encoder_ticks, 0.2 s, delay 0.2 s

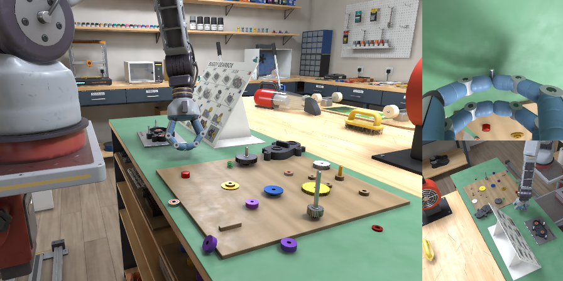R joints -41 46 117 -21 35 72, 564 231 24, -7 -34 -94, 98 -22 0, 0, tips 18 -8 131, 18 8 131, -18 7 130, -18 -6 130. Torso joints 520. Base. Camera 288 -566 289, 39 88 -27, 91 -41 0
1582,2569,3378,1813,2452,2870,0,18,-8,131,18,8,131,-18,7,130,-18,-6,130,520,0,0,2048

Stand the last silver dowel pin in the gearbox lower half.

1582,2558,3380,1818,2462,2864,0,18,-5,129,18,3,129,-18,4,129,-18,-3,129,520,0,0,2048
